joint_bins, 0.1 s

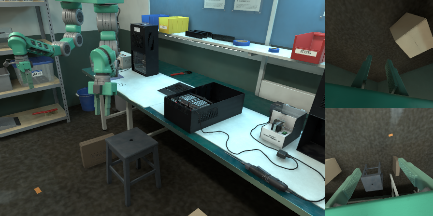R joints -34 15 50 48 120 148 153, 470 77 969, 0 0 -100, 0 -100 0, 104. L joints 56 24 25 71 141 125 108, 375 750 989, 25 22 -94, -45 89 9, 36. Torso joints 310. Base. Camera 799 1557 1454, -62 -65 -44, -72 69 1

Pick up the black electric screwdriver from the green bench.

128 128 128 128 128 128 128 255 131 132 126 124 128 121 116 88 128 128 128 128
